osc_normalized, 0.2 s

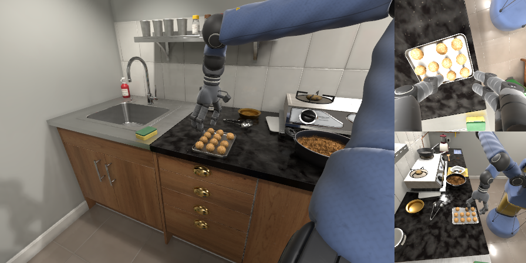R 586 -555 123, 13 0 -99, -9 100 -2, 65, tips 0 -49 177, 15 39 178, -15 39 178. Base. Head -43 26. Camera 120 -69 421, 66 -61 -44, -68 -73 0

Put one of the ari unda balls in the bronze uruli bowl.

[-0.032, -0.228, -0.023, 0.005, -0.033, 0.026, 0.23, 0.000, -0.018, 0.000, 0.000, -0.007, 0.000, 0.000, -0.007, 0.000, 0.000, 0.000, 0.000, 0.000, 0.000]
